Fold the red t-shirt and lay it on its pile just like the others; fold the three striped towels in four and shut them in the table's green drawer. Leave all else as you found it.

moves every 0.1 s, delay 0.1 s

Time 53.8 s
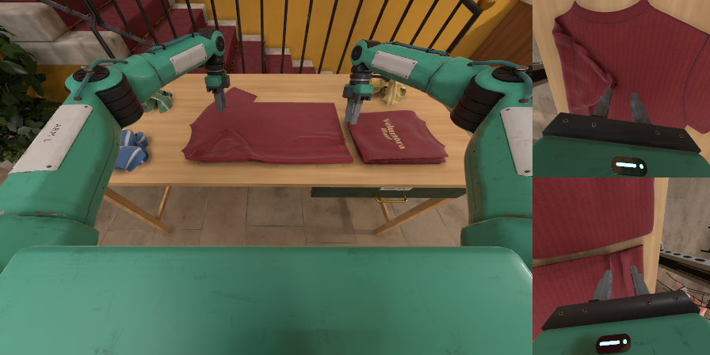C558 R579615386499588453509453412035e608550323 L453616407499597477512523597035e415555334 E500557

hold
R500498498 L499499498
hold
L499499498
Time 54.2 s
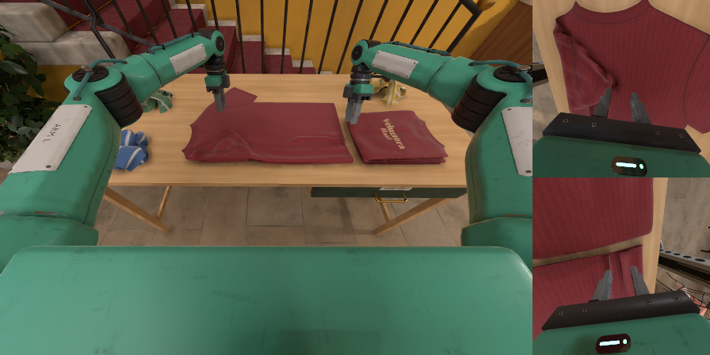C558 R579615386499588453509453412035e608550323 L453616407499597477512523597035e415555334 E500557

hold
L499499498
B502500500
B507500500
B515501500
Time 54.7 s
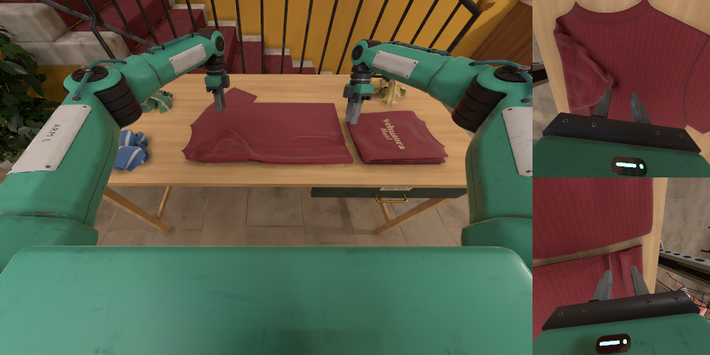C558 R579615386499588453509453412035e608550323 L452616407499597477512522597035e415555334 E500557

B524501500
B531501500
R499500500 B537502500
B542502500
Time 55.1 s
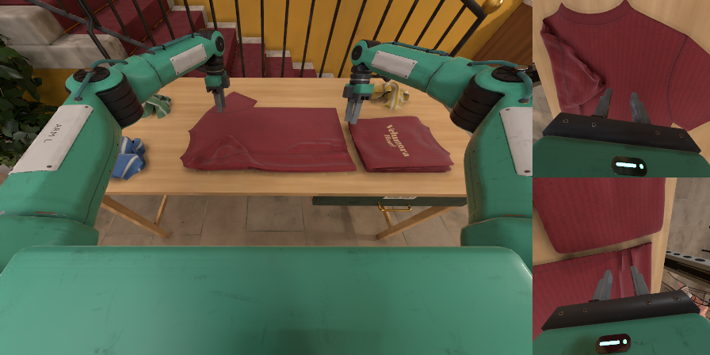C558 R579615386499588453509453412035e607550324 L452616407499597477512523597035e415556334 E500557

B546502500
B548502500
B549502500
B549502500
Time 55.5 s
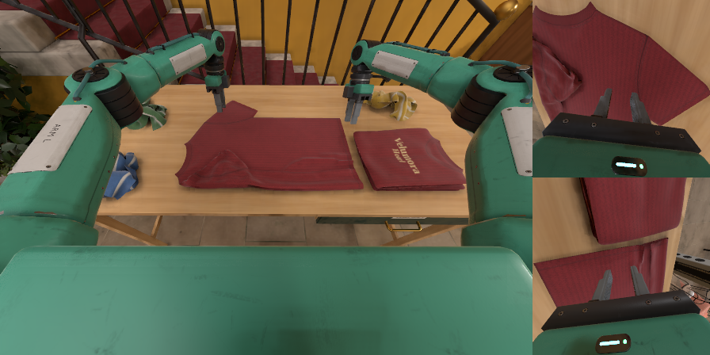C558 R579615386500588453509453412035e608550323 L452616407499597477512523597035e415555334 E500557

B547502500
B543501500
B537501500
B531501500
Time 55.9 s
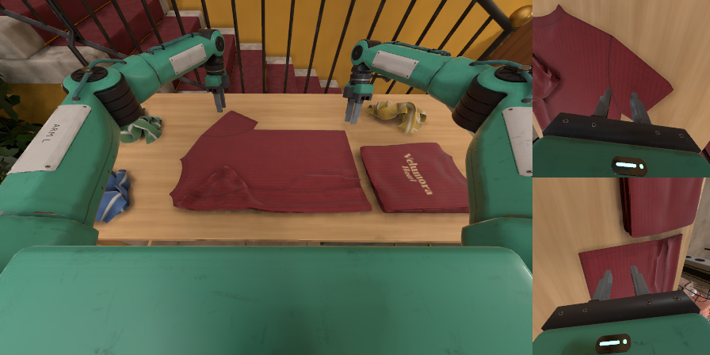C559 R579615385500588453509453412035e608550321 L453616407499597477512523597035e415555331 E500557

B525501500
B517501500
B508500500
hold
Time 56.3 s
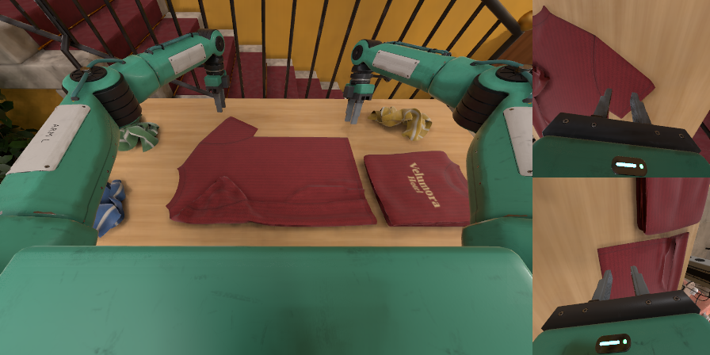C559 R579615385500588453509453412035e608550322 L452616407499597477512523597035e415555332 E500557

hold
hold
hold
hold
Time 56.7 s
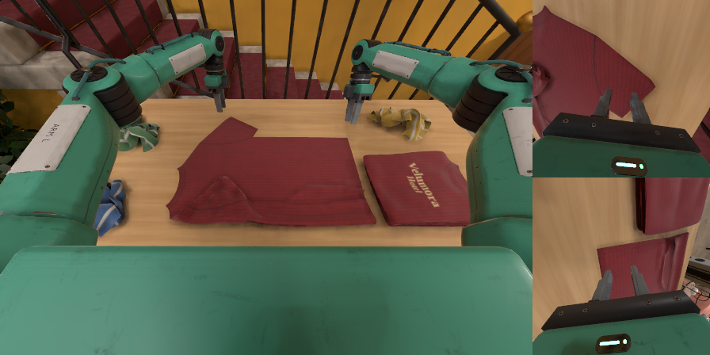C558 R579615386499588453509453412035e608550324 L452616407499597477512522597035e415555334 E500557

hold
hold
R500501498502493502500 L500501500501507499500
R500505499504485503500 L501505503502515498500
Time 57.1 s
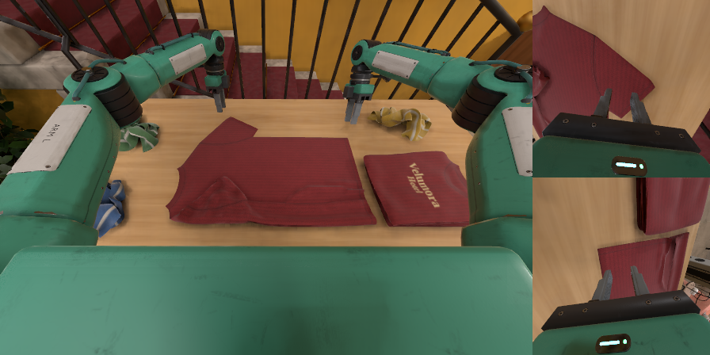C558 R579615386500588453511454412035e608550323 L452616407499597477513522597035e415555334 E500557

R501507499505483504500 L502507504502517498500
R501506499505483504500 L502506504503517498500
R501505499505483504500 L502505503503517498500
R500505498505483504500 L501505503502517498500
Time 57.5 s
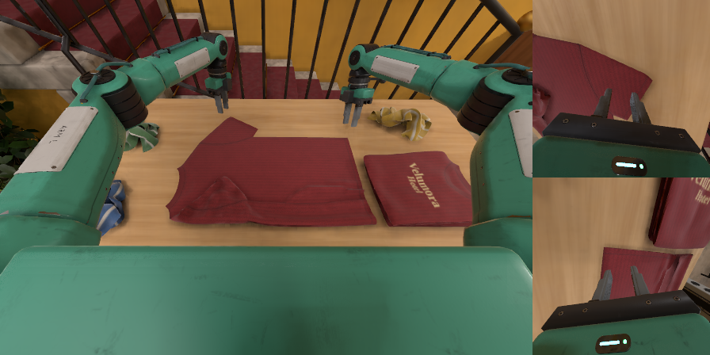C558 R579618386506592460536461415035e611550322 L453619410497598481538519591035e417557334 E500557

R500506499505483505500e503500499 L501506504502517498500
R501506499505483505500 L502506504503518498500
R500505499505483504500 L502505503503518498500
R500506499505483504500 L502505503503517497497
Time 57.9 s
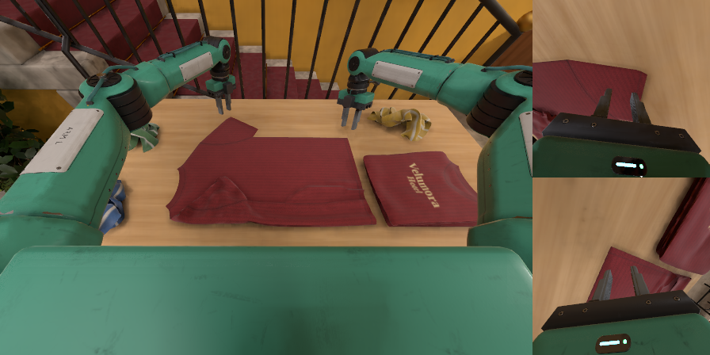C558 R580622386509595470562471427035e615550319 L454623412495599486564514576035e419559334 E500557

R499506499505483504500 L502506504502517497500
R499505500505483504500 L502506504502517498500
R500505500505484504500 L502505504503517498500e507500501
R500506499505484504500 L501505503503517498500
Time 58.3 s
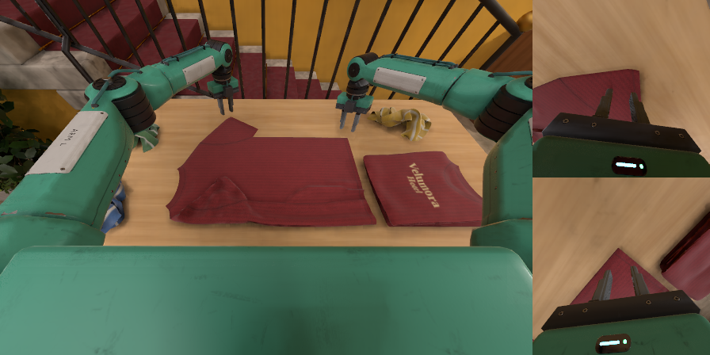C558 R580625386509598480580481444035e619551316 L456626415495599490582509557032e420560334 E500557

R499506499505483504500e505500496 L502505503503517498500
R499505499505483504500e505501497 L503506503502517498500
R499505499505483504500e506505496 L502505504502517498500
R499506499505483505500e507506495 L502505504503517497500
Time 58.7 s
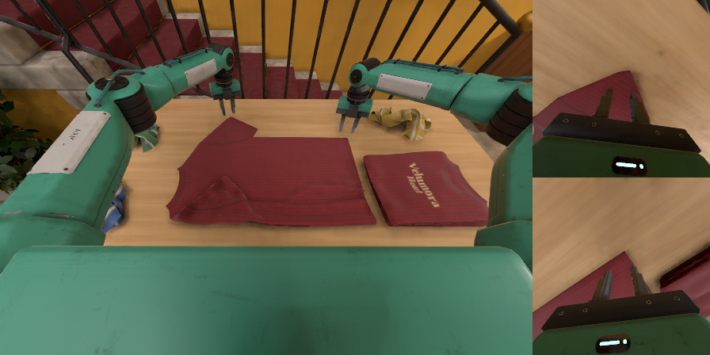C558 R580627386508599488592488463035e622552314 L457628416496600494593506536032e421561335 E500557

R500506499504483505500e507505495 L502506504503517497500
R499504500505483504500 L501505504502517498500
R498505499505483504500 L502505503502517498500
R498506499505485504500 L502506503502516498500
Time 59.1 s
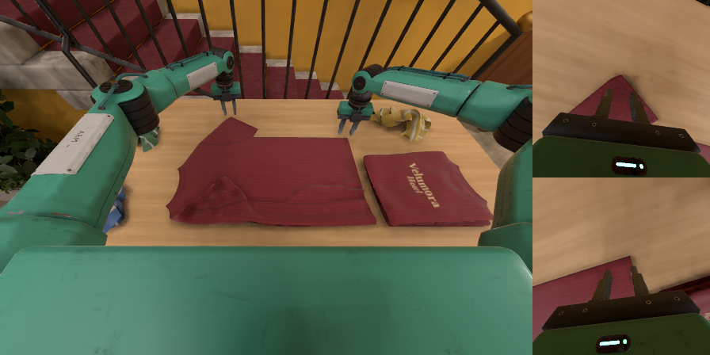C558 R579631387502600497600498491035e627554310 L458631419499600499600501508032e422563335 E500557

R499507499503491502500 L501508501502509499500
R500509499 L500510499
R499510499 L499511499
R499510499500500500500 L499511499500500499500
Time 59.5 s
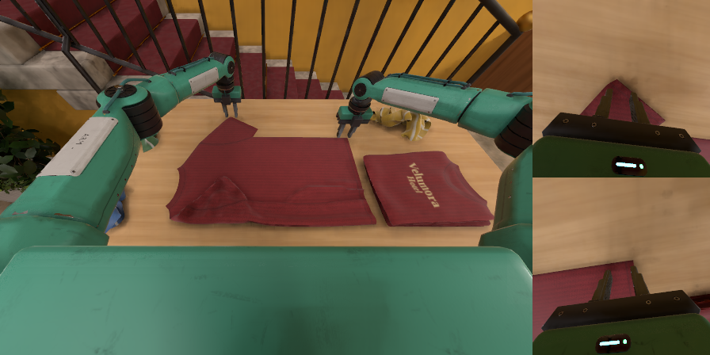C558 R579634387500600500600500499035e628556309 L458635420500600500600500499032e422565335 E500557

R499511499 L500511498
R499510499 L499510498
R500505499 L499505498
L499501498500500500497
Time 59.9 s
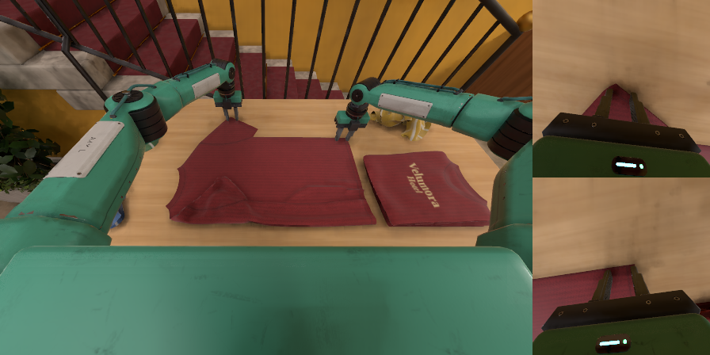C558 R579639387500600500600500499035e627558310 L458640420500600500600500499032e424568334 E500557

hold
hold
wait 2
R498501499500500500493 L499501498500500500495
R497501499500500500490 L499501498500500500490
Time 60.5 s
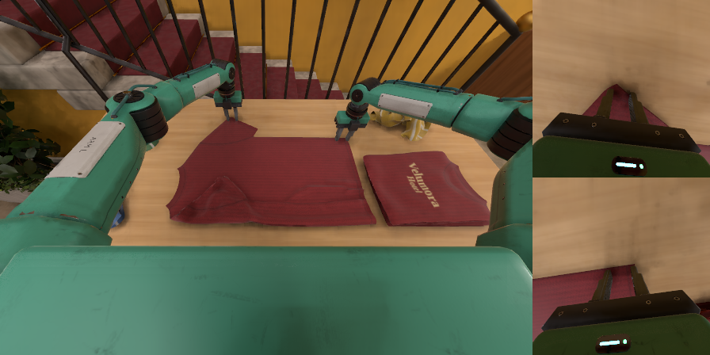C558 R579639387500600500600500499035e627558310 L458640420500600500600500499029e424568335 E500557

R497501499500500500490
R497501499500500500490 L499501498500500501493
R496501499
R496501499500500500493 L499501498500500500496
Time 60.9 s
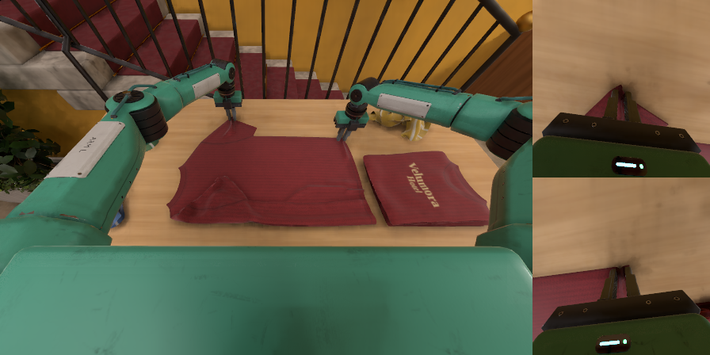C558 R579639387500600500600500499015e627558311 L458640420500600500600500499013e424568335 E500557

R496501499
R496501499500500500495 L499501498500500500495
R496501499
R496501499
